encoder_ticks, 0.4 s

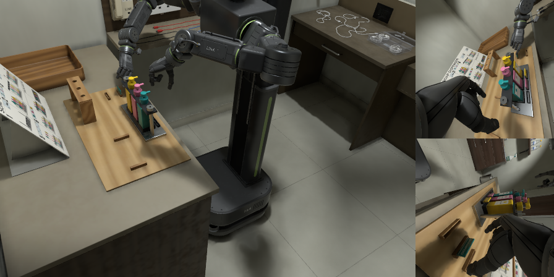R joints 61 79 -88 118 93 -23 -76, 456 -247 874, 57 0 -82, 0 100 0, 46, tips 13 -1 105, 13 79 106, 5 36 62, -9 34 55, -18 33 50. L joints 121 60 -111 133 84 -52 31, 428 130 1062, 5 3 -100, -70 71 -1, 31, tips 13 -9 105, 13 -70 106, 5 -36 62, -8 -34 56, -17 -33 50. Torso joints 717. Base. Camera 818 1045 1698, -41 -63 -66, -86 51 4
2741,2948,1051,3396,3107,1789,1185,46,13,-1,105,13,79,106,5,36,62,-9,34,55,-18,33,50,3424,2736,783,3556,3001,1457,2396,31,13,-9,105,13,-70,106,5,-36,62,-8,-34,56,-17,-33,50,717,0,0,2048

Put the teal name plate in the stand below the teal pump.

2756,2948,1035,3395,3108,1791,1186,46,13,0,105,13,79,106,5,36,63,-9,34,55,-18,33,49,3402,2966,774,3493,3153,1469,2416,31,13,-9,105,13,-70,106,5,-37,62,-8,-34,56,-18,-33,49,717,0,0,2048
